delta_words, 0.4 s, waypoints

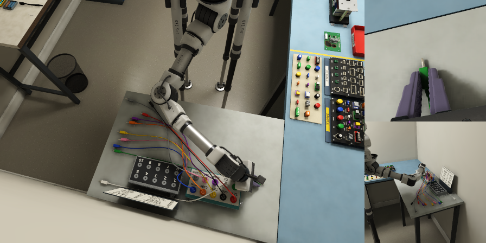R 254 936 129, 62 77 -15, -23 0 -97, 11. Base. Camera 952, -5 92 40, 100 5 0

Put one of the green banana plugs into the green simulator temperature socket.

R left 15 up 54 near 3 tipnear 2 ccw 7 tipleft 23 close 11 B500500500
